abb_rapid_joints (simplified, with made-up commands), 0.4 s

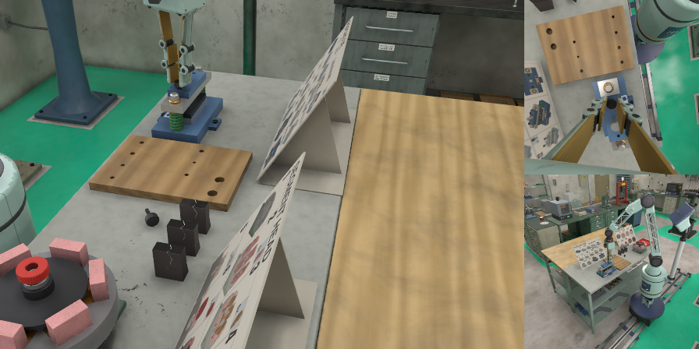R joints 49 12 126 1 42 150, 374 -395 1010, 0 1 -100, 33 94 1, 25. Torso joints 15. Base. Camera -727 -860 1515, 81 18 -56, 24 -97 2
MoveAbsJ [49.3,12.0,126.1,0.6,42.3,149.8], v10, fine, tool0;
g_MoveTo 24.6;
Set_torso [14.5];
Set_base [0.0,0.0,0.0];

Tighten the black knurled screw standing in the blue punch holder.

MoveAbsJ [49.3,12.0,126.1,0.6,42.3,150.3], v10, fine, tool0;
g_MoveTo 39.6;
